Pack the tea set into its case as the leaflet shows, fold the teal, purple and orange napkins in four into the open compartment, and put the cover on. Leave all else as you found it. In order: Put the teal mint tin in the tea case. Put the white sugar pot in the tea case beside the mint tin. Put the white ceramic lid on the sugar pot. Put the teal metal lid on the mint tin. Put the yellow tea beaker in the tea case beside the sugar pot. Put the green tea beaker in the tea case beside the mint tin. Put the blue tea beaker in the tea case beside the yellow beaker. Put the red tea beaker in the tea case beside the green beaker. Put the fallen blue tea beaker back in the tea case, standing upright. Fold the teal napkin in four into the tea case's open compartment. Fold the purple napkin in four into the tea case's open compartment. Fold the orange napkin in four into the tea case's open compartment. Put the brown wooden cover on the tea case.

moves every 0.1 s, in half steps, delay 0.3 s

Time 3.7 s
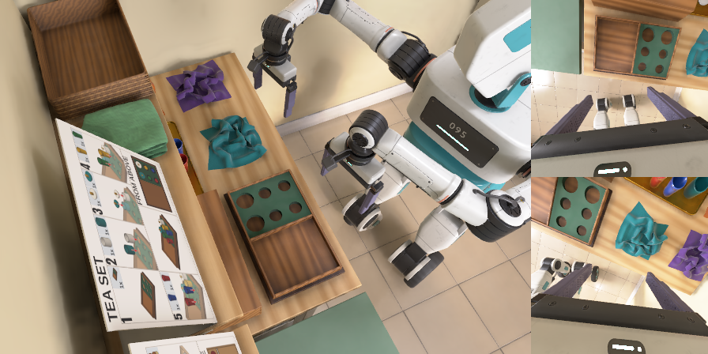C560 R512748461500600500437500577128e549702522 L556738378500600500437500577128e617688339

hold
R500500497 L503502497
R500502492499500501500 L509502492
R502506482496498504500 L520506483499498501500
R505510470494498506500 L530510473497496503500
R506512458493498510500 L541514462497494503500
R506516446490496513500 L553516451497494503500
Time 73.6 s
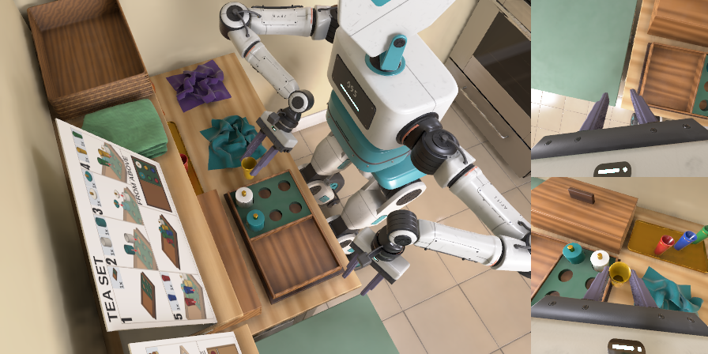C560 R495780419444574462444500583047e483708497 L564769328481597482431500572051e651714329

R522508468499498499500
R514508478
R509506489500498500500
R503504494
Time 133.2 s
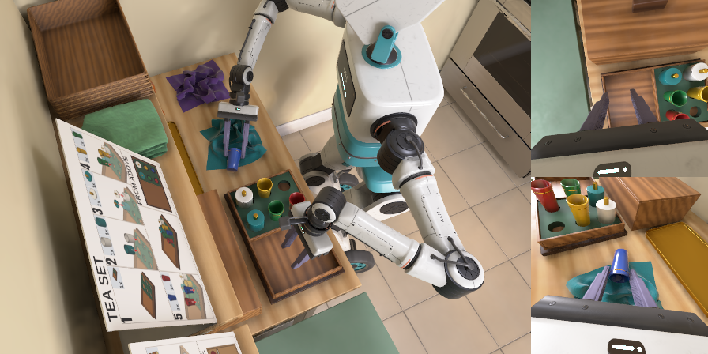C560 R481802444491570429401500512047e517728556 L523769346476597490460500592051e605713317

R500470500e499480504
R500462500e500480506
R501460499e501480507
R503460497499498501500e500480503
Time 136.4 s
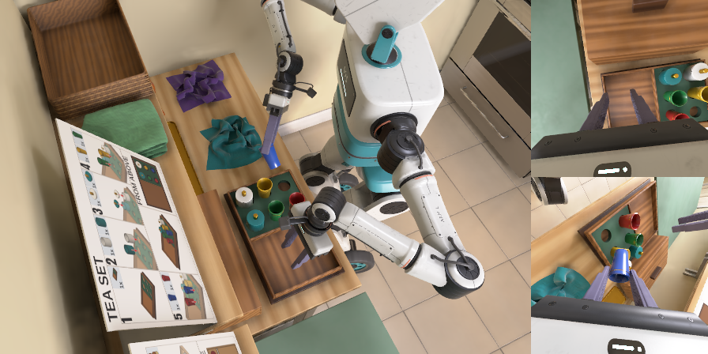C560 R508770428477570433483429432047e509702545 L523769346476597490460500592051e605713317

R507498493504492510500
R514498489507482521500
R517498489510476524500
R514498489510476524500
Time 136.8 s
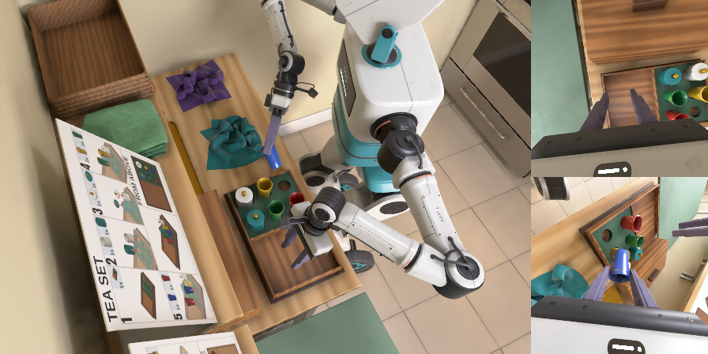C560 R508770428476570433486429431047e509701544 L523769346476597490460500592051e605713317

R514498489510476524500
R513502490511476523500
R511502489510476521500
R509502489510476521500
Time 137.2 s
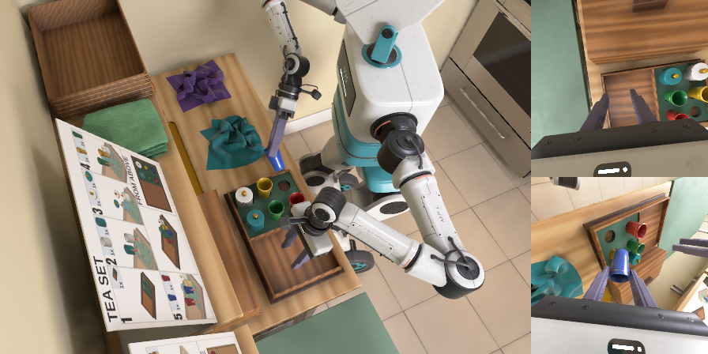C560 R511769426475570433509433426047e508698539 L523769346476597490460500592051e605713317

R510504490513474521500
R510504490513474521500
R509504492513476521500
R507504490511476523500
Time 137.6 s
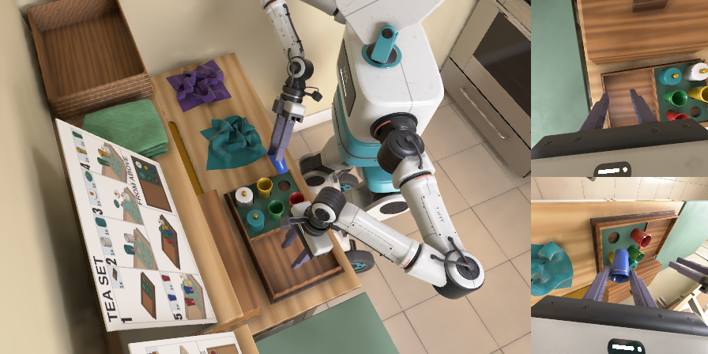C560 R514770423475571434533443425047e507693533 L523769346476597490460500592051e605713317

R509504489511476523500
R510504490513474521500
R509502492513474521500e513462465
R509502492511476520500e514466463
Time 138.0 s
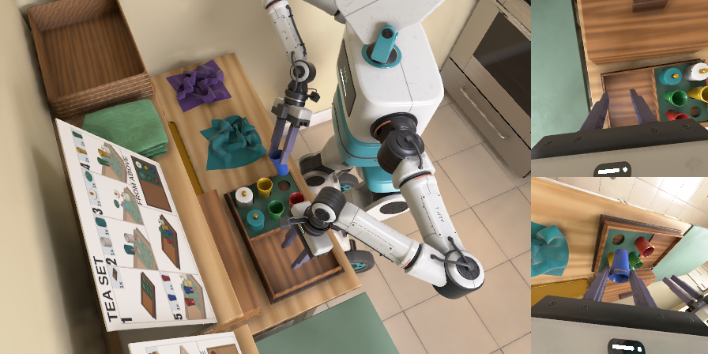C560 R516771421475573437556457429047e508686526 L523769346476597490460500592051e605713317

R510504490511476520500
R509504489511476523500
R509504489511476523500
R507506490511478520500
